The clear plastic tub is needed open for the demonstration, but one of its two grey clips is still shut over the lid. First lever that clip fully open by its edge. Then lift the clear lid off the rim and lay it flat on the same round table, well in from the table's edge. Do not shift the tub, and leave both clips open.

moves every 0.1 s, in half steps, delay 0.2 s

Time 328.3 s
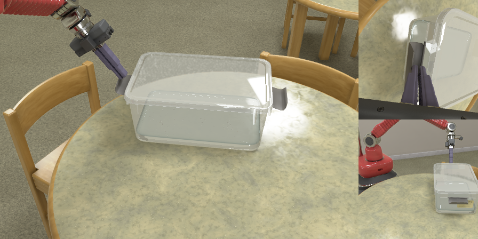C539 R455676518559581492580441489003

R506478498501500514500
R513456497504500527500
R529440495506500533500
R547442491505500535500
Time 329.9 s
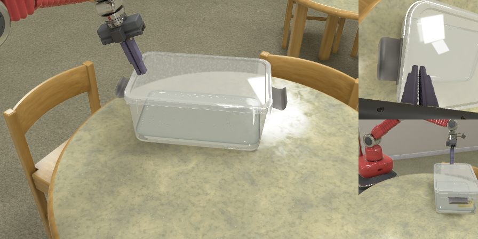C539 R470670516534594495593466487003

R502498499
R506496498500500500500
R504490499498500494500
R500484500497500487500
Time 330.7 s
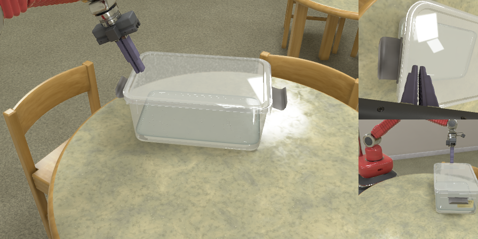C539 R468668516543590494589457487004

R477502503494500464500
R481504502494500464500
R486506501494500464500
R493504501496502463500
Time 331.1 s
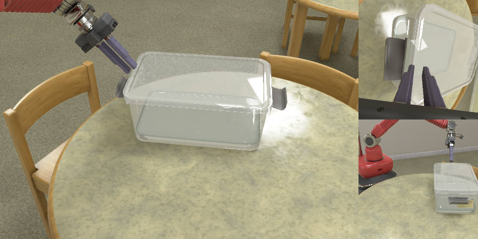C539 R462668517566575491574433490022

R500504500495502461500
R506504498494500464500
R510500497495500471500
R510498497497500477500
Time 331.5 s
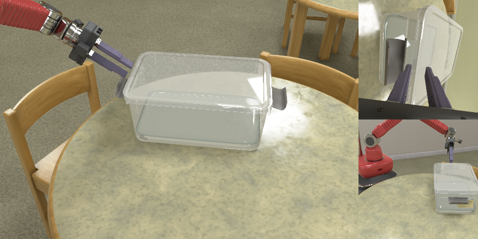C539 R460670517586550488549413493030

hold
R503498500499500496500
hold
hold
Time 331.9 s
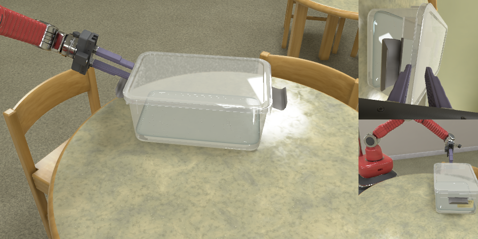C539 R462670517592538487537407494030

hold
R503498498
R505498496
R506498498
R506498498
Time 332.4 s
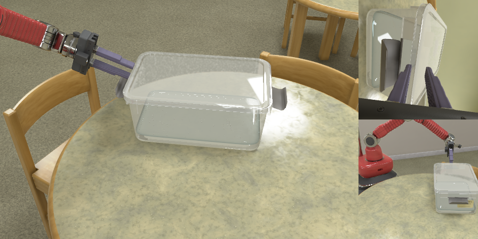C539 R462670517592537487537407495030

R506498498
R500498500
hold
hold
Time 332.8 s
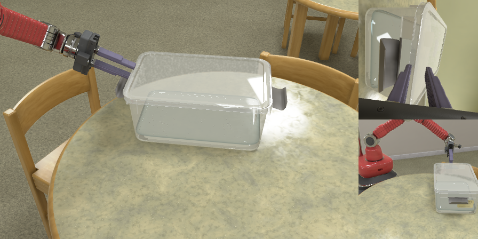C539 R463670517592537487537407495030

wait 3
R500490500
R500484500
R502480499
R503480498
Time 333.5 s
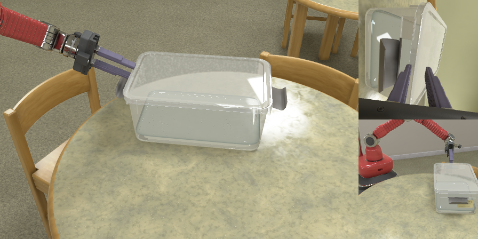C539 R463669517592537487537407495030

R506478498
R509482498
R516488498
R523494497
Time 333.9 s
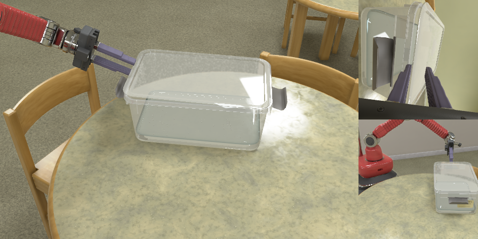C539 R464665517592537487537407495030

R533498494
R541500493500500497500
R545498492498500488500
R543496494497500480470
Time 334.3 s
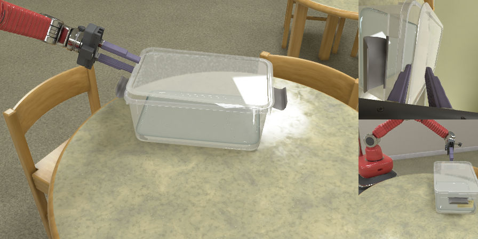C539 R468664516592538487537407495030

R538496493497500474500
R529496495498500471500
R514494499496500473500
R503494500495500478500
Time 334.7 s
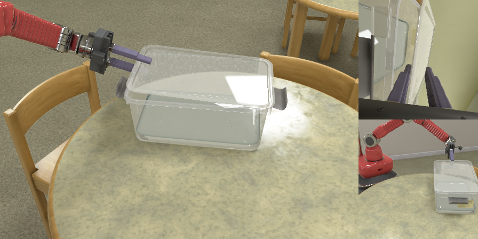C539 R477664515596525487525403496026

R497494500498500488500
hold
hold
R502498499
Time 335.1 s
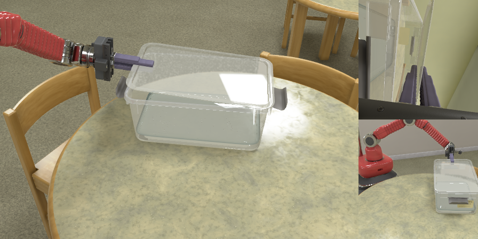C539 R479664514599510486510401499007

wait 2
R500488500
R500476500
R500462497
R501454492499500496500
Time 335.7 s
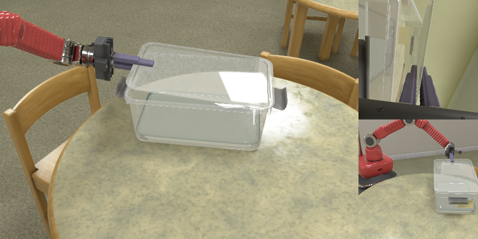C539 R479663514598511486511401498007

R503458488
R503466488
R503482490
hold
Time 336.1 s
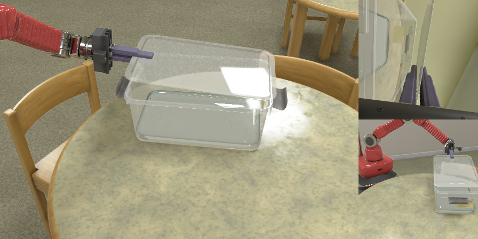C539 R479655513599510486510401498007

hold
R500496500
R500496497
R502494480
R507494461
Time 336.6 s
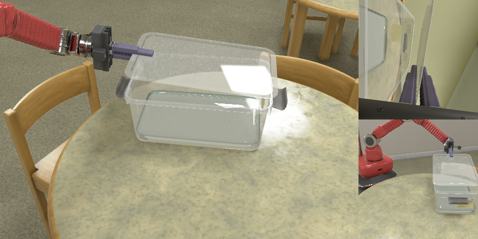C539 R480653512599510486510401499007

R511494440
R513492426
R516492414500502497500
R517492405
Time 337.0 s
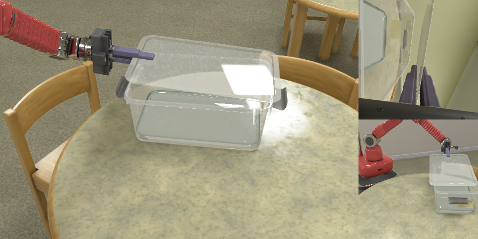C539 R481653504599510487510400499007

R518492401
R517492402
R518494401
R517494399
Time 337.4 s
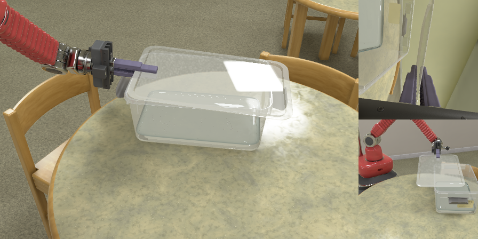C539 R484652484599510487509400498007

R516494401
R517496402
R518500404499502498500
R518508404500502500500
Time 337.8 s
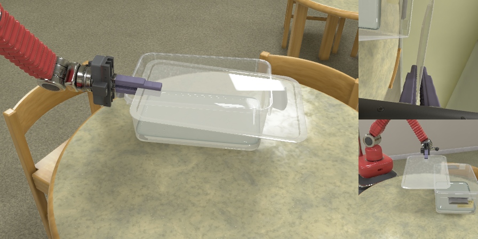C539 R488651463599510487510400498007

R519526408501502504500
R518544417501502507500
R514564438501502507500
R512582457501502507500
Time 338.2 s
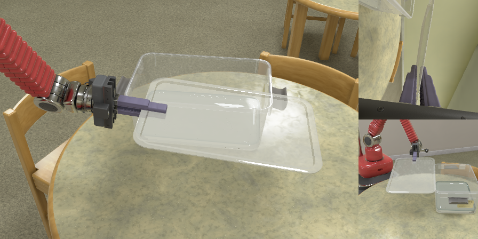C539 R492654442598512487512401498007

R510594477499502506500
R505596491499500506500
R503590498501500504500
R503578500
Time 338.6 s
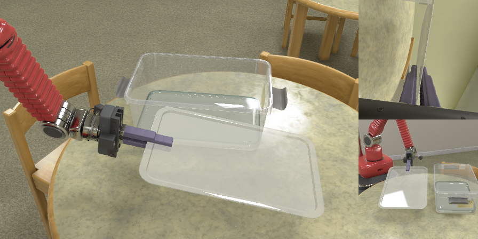C539 R495672432597519486518402497007

R500564500
R500550500500500500540
R500534500501500502540
R500520500500500500540
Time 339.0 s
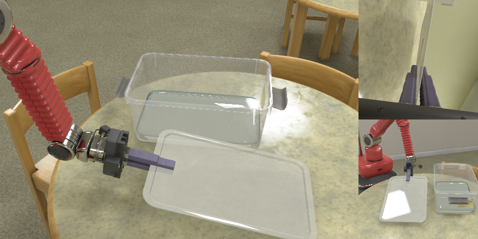C539 R496690432597521486521402497007

R500508500500500503540
R498500501501498507539
R497504500502498516500
R497514500503500523500
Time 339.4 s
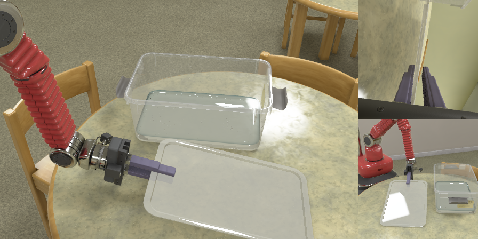C539 R496696432596523486523403497022

R497524500504502530500
R493530501505500535500
R488532502506500536500
R484532502506500536500
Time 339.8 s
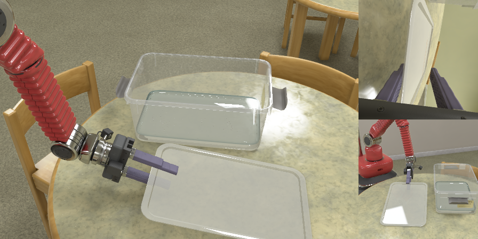C539 R495699432591538487538408495052

R480526503504500537500
R475518504506498536500
R473510504505500532500
R470506504504500525500
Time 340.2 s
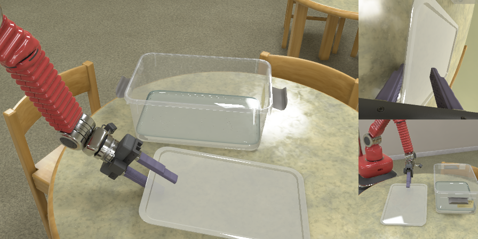C539 R492706432578562489561421492052

R471502505502500516500
R476500501502500509500
R480498503501500504500
R481498502
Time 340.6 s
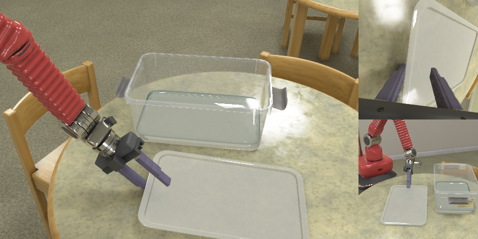C539 R485708433565575491575434490052

R487498503
hold
hold
hold
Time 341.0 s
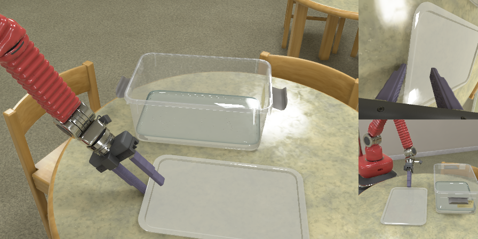C539 R482708434564576491576436489052

R483484501500500500523
R467468503
R464448506
R471436505
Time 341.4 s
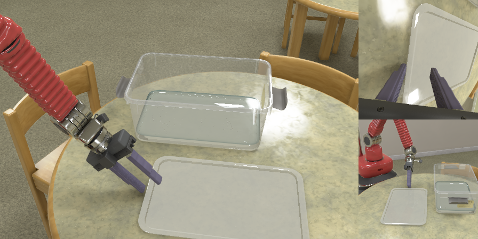C539 R479706434564576491576436489052

R478428502
R486426501
R490438500
R493456501
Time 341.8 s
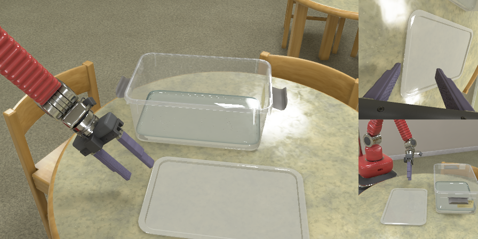C539 R473690435564576491576435490075

R498476501
R500490500
hold
hold
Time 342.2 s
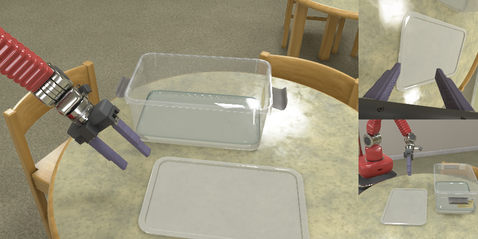C539 R472685435564577491576436489075

hold
hold
hold
hold
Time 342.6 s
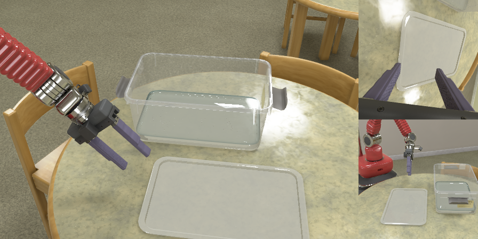C539 R472685435564576491576436489075

hold
hold
hold
hold
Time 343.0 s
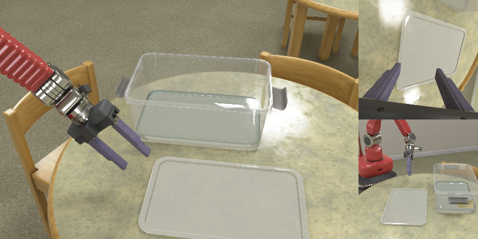C539 R472685435564576491576436489075

done
